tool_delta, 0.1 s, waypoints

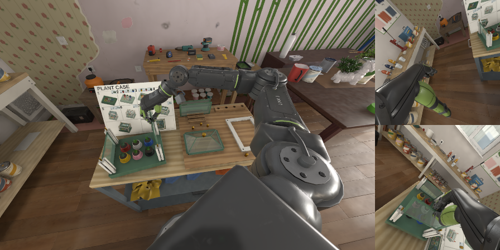R -155 385 383, -16 99 0, -95 -16 -28, 0, tips 15 42 124, 24 53 126, 6 54 125, -10 43 56, -22 42 51. L -493 281 -144, 0 100 0, 63 0 -78, 96, tips 15 12 123, 21 -106 124, 4 -106 125, -13 -107 122, -28 -104 102. Base. Head -39 48. Camera 626, 0 74 67, 100 0 0

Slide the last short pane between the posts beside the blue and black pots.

R495500504500505501501t510550461i492470481m498474482r500499500l501499501 L500500500 B500500500 E501500
